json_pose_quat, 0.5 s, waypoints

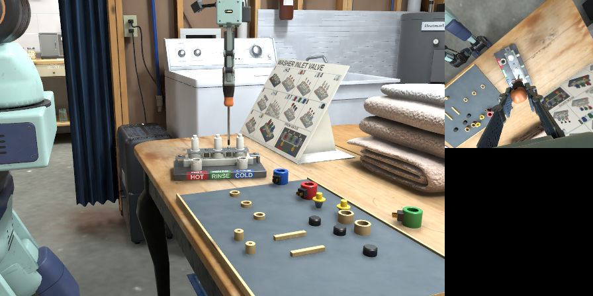R 505 296 1009, 0 1 -100, 33 94 1, 32. Camera 160 -765 1112, 28 93 -25, 96 -29 0
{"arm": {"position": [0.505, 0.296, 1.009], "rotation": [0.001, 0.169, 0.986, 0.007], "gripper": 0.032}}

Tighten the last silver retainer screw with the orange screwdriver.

{"arm": {"position": [0.505, 0.299, 1.008], "rotation": [0.001, -0.405, 0.914, 0.005], "gripper": 0.000}}
